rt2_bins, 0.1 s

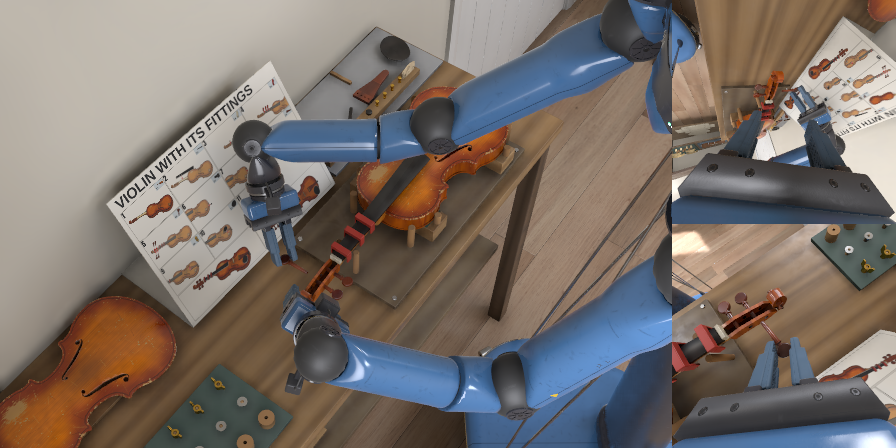R 637 -97 932, -20 52 -83, 90 43 5, 20. L 579 82 1061, 10 -73 -67, 83 -31 47, 62. Base. Camera 510 837 2378, 2 -57 -82, -100 -1 -2

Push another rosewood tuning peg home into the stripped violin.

0 128 130 122 127 130 127 255 128 128 128 128 128 128 88 128 128 128
